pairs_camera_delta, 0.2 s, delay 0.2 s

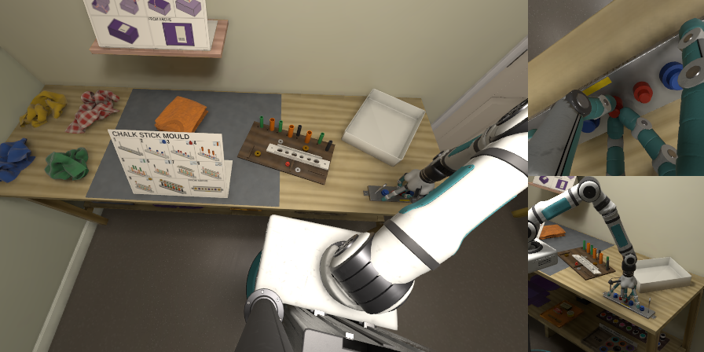R 601 67 922, 0 44 90, -3 -90 44, 8, tips 0 -14 147, 94 -30 144, 6 8 147, -7 9 146, -94 -31 143. Base. Head 12 64. Camera 895, 0 -44 -90

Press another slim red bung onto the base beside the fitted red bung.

position x=+0 y=+1 z=+1 rotation rx=+0.0 ry=+0.1 rz=+0.1 grip=+9 thumb thumb_x=+0 thumb_y=-6 thumb_z=+0 index index_x=+1 index_y=+0 index_z=+0 middle middle_x=+4 middle_y=+6 middle_z=+0 ring ring_x=-4 ring_y=+6 ring_z=+0 little little_x=-1 little_y=+0 little_z=+0 | base forward=+0 left=+0 turn_left=+0.0 | head pan=-0.1 tilt=+0.0
